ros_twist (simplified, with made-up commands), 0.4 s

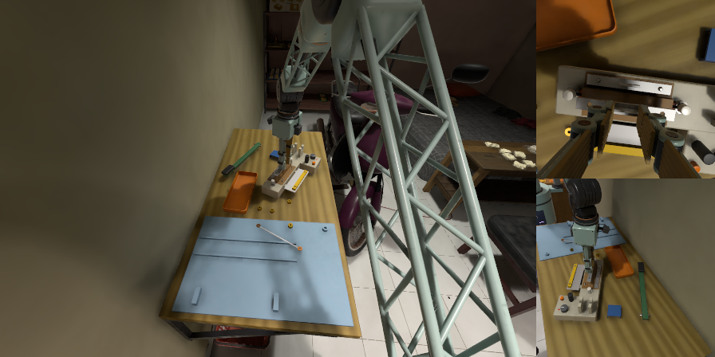R 869 207 132, 0 0 -100, 91 -42 0, 35. Camera 62 217 760, 73 6 -68, 9 -100 0

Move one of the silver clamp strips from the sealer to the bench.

twist: {linear: {x: 0.064, y: 0.163, z: -0.127}, angular: {x: 0.00, y: 0.00, z: 0.00}}
gripper: {position: 0.022}
